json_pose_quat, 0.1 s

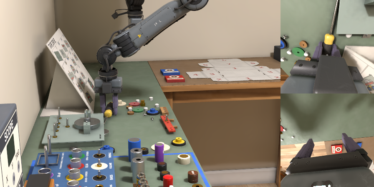R 138 -223 179, 1 3 -100, 6 -100 -3, 94. L 263 198 14, 0 0 -100, 99 -17 0, 33. Base. Camera 267 1793 526, -7 -96 -27, -100 8 -2
{"right": {"position": [0.138, -0.223, 0.179], "rotation": [0.013, -0.999, -0.032, -0.007], "gripper": 0.094}, "left": {"position": [0.263, 0.198, 0.014], "rotation": [0.001, -0.765, -0.644, 0.002], "gripper": 0.033}, "base": [0.000, 0.000, 0.000]}

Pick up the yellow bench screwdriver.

{"left": {"position": [0.247, 0.195, 0.015], "rotation": [0.001, -0.773, -0.634, 0.002], "gripper": 0.000}}
